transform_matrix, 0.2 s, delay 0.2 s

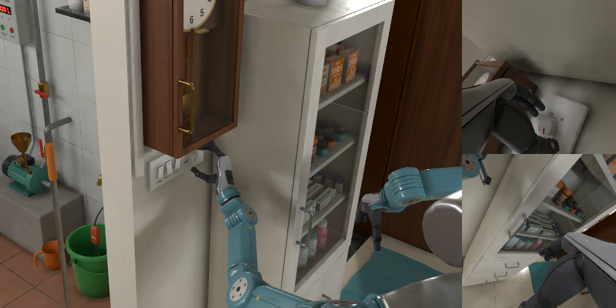R 436 36 1228, 0 0 -100, 100 0 0, 96, tips 15 -12 123, 21 106 124, 4 106 125. L 745 431 1277, 71 71 0, -31 31 -90, 50, tips 15 -14 125, 24 -79 126, 6 -79 126. Camera -645 583 2044, 87 -15 -47, -15 -99 5
right matrix: 0.001 1.000 0.001 0.436 1.000 -0.001 0.001 0.036 0.001 0.001 -1.000 1.228; gripper: 0.096; thumb: 0.015 -0.012 0.123; index: 0.021 0.106 0.124; middle: 0.004 0.106 0.125
left matrix: 0.636 -0.313 0.706 0.745 -0.635 0.309 0.708 0.431 -0.440 -0.898 -0.002 1.277; gripper: 0.050; thumb: 0.015 -0.014 0.125; index: 0.024 -0.079 0.126; middle: 0.006 -0.079 0.126

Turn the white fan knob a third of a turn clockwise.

left matrix: 0.634 -0.314 0.707 0.754 -0.636 0.308 0.707 0.439 -0.440 -0.898 -0.004 1.277; gripper: 0.047; thumb: 0.015 -0.015 0.125; index: 0.024 -0.077 0.126; middle: 0.006 -0.077 0.125
